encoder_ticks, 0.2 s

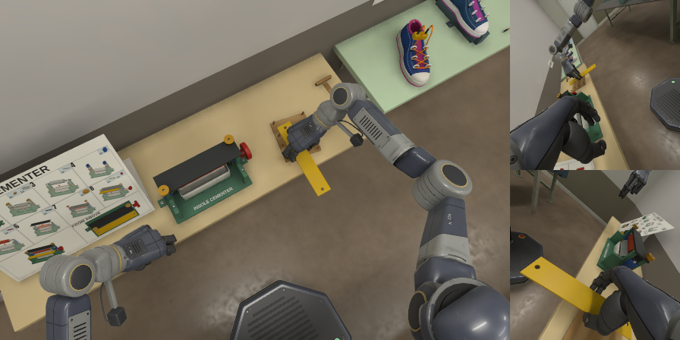R joints 45 67 -81 47 104 -81 -93, 546 -272 911, 0 0 -100, 0 100 0, 39, tips 15 19 124, 24 73 126, 6 73 126, -10 43 56, -22 42 51. L joints 58 68 -73 93 98 -86 -56, 453 195 1048, 2 1 -100, -6 100 1, 34, tips 15 -22 124, 23 -71 126, 6 -72 125, -10 -40 66, -22 -39 59. Torso joints 660. Base. Camera 286 56 1908, 26 -18 -95, -49 -87 2
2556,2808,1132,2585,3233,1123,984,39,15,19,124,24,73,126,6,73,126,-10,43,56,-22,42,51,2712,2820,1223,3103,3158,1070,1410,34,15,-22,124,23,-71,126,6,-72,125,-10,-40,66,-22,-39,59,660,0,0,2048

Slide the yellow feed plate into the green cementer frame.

2575,2816,1138,2638,3226,1131,1048,24,16,41,118,23,61,123,6,61,122,-11,43,56,-22,42,51,2715,2825,1212,3152,3123,1076,1378,26,15,-26,125,23,-66,126,6,-67,125,-10,-40,66,-22,-39,59,660,0,0,2048
